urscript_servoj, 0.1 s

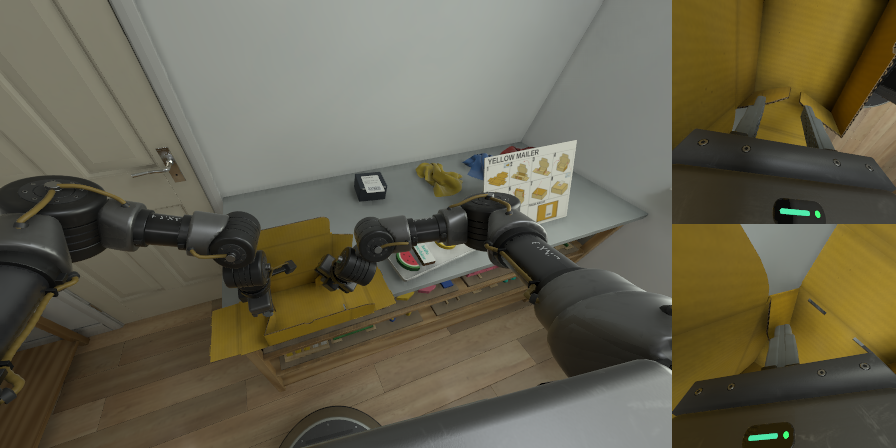R joints 69 24 -98 107 -51 -44 15, 509 -58 875, 42 29 -86, -51 -70 -49, 0. L joints 87 14 -114 109 -69 -18 101, 456 111 895, 14 1 -99, -98 -11 -14, 51. Torso joints 816. Base. Head -11 46. Camera 127 -15 1513, 68 -13 -72, -19 -98 0
servoj([1.1988, 0.4142, -1.7114, 1.8693, -0.8888, -0.7638, 0.2604]) # right
rq_move(255) # right
servoj([1.5195, 0.2396, -1.9841, 1.9090, -1.2002, -0.3225, 1.7587]) # left
rq_move(137) # left
set_torso([0.816])
set_base([0.000, 0.000, 0.0000])
set_head([-0.1949, 0.8067])

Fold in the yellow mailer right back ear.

servoj([1.1991, 0.3982, -1.7111, 1.8503, -0.8961, -0.7712, 0.2605]) # right
servoj([1.5044, 0.2390, -1.9934, 1.8906, -1.1916, -0.3271, 1.7426]) # left
rq_move(134) # left
set_base([0.000, 0.000, -0.0001])
